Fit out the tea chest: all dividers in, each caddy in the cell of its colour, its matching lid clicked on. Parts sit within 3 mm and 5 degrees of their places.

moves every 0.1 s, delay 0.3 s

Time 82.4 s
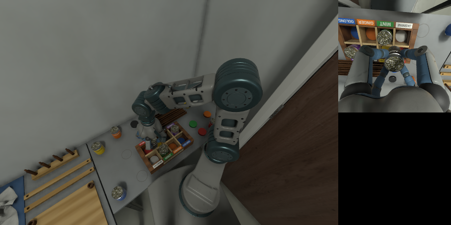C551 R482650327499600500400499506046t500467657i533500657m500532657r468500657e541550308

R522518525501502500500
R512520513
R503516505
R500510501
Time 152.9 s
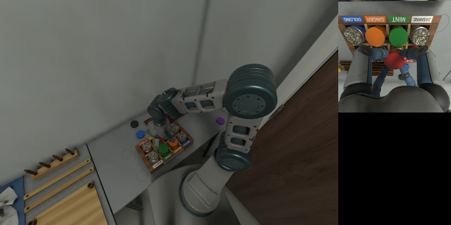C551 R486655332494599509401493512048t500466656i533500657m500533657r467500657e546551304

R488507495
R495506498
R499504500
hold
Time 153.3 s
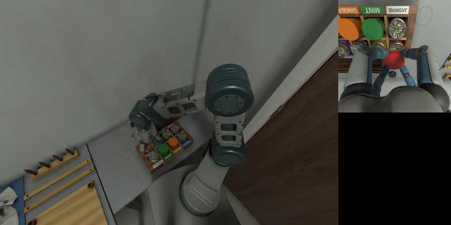C551 R471656326492599511401491512048t500466656i533500657m500533657r467500657e536552306

hold
hold
R503511497500500501500
R505520494
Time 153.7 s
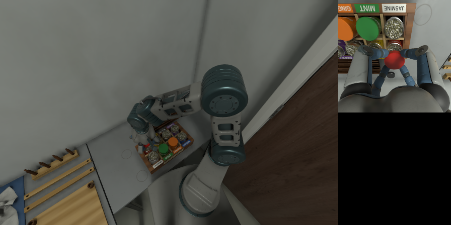C551 R470658325492599511401491512048t500466656i533500657m500533657r467500657e534553306

R504519495
R501511498
R499505502
R497503504
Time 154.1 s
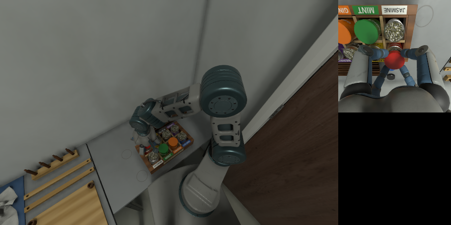C551 R471662324491599511401490512048t500466656i533500657m500533657r467500657e533553306

R497503504496500497500
R498503503492500494500
R499504502492500494500
R499505501494500496500
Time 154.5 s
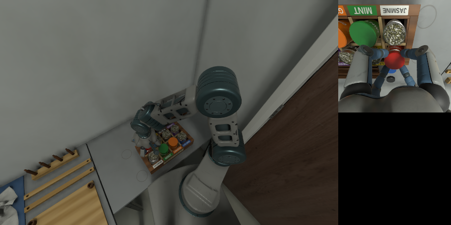C551 R471665324491599511401490512048t500466656i533500657m500533657r467500657e531554306

R500507500497500498500
R500508500
R501509500
R501511500e496506499
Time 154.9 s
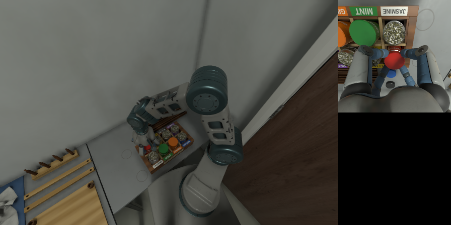C551 R470667325499600501401499512048t500466656i533500657m500533657r467500657e526556310

R501513500
hold
R501507500
R501502500
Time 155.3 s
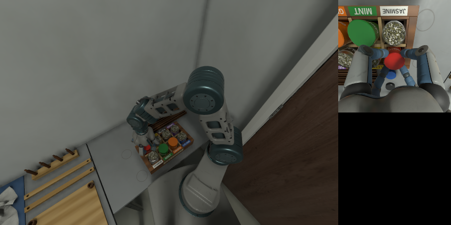C551 R470669325499600500401499512047t500466656i533500657m500533657r467500657e524557311

R501495500
R501490500
R501488499
R500491500
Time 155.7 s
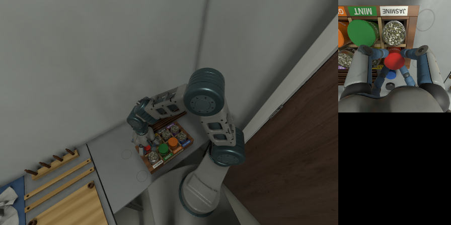C551 R470668325499600501401499512047t500466656i533500657m500533657r467500657e525557310

R500496500
R500498500
hold
hold
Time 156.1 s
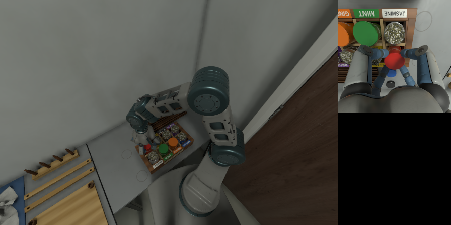C551 R471665325499600500401499512048t500466656i533500657m500533657r467500657e527556310

hold
R500506500
R500511500
R500511500
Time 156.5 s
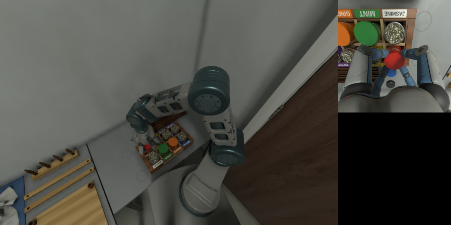C551 R471664325499600500401499512048t500466656i533500657m500533657r467500657e527556310

R500507500t500517493i473500487m500473487r528500487
Rt500506498i490500497m500490497r510500497
R500500500t500499500i501500500m500501500r499500500
Rt500497500i503500500m500503500r497500500
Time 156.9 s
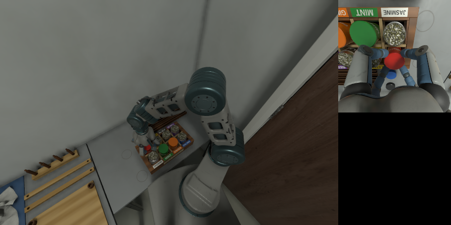C551 R471668324499600500401499512048t500466656i533500657m500533657r467500657e526557310

Rt500496500i504500500m500504500r496500500
hold
hold
Rt500500501i502500500m500503500r498500500
R500496500t500499501i502500500m500503500r497500500
